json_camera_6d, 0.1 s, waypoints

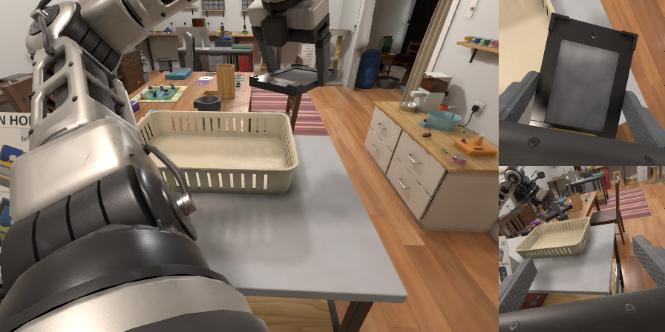R 346 23 -23, -23 -41 89, 97 -8 21, 110. L 84 -168 444, 28 56 78, 77 36 -53, 94. Base. Head 63 33. Camera 446, 0 -84 -55
{"right": {"position": [0.346, 0.023, -0.023], "rotation": [0.020, -0.911, -0.413, 0.974, -0.076, 0.215], "gripper": 0.110}, "left": {"position": [0.084, -0.168, 0.444], "rotation": [0.576, -0.748, 0.330, 0.768, 0.356, -0.533], "gripper": 0.094}, "base": [0.000, 0.000, 0.000], "head": [1.098, 0.581]}

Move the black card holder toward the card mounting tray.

{"right": {"position": [0.346, 0.022, -0.024], "rotation": [0.020, -0.910, -0.413, 0.974, -0.076, 0.214], "gripper": 0.110}, "left": {"position": [0.084, -0.169, 0.443], "rotation": [0.567, -0.750, 0.341, 0.776, 0.348, -0.525], "gripper": 0.084}, "base": [-0.090, 0.005, -0.092], "head": [1.087, 0.573]}
